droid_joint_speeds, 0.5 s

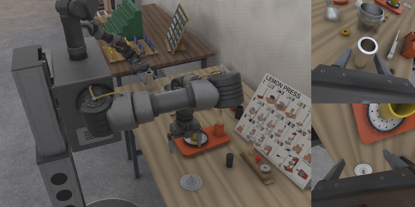R joints 98 15 -113 125 -69 -6 -73, 391 -121 86, 1 0 -100, 100 1 1, 110. L joints 84 82 -126 80 -13 52 -136, 433 528 60, 34 -74 -58, -91 -42 0, 66. Torso joints 656. Base. Camera 14 -1081 973, 22 81 -54, 95 -31 -6

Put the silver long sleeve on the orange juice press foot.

[0.00, 0.00, 0.00, 0.00, 0.00, 0.00, 0.00, 0.00, -0.03, -0.02, 0.00, 0.00, 0.04, -0.01, 0.02, 0.77, 0.000, 0.000, 0.000, 0.000]
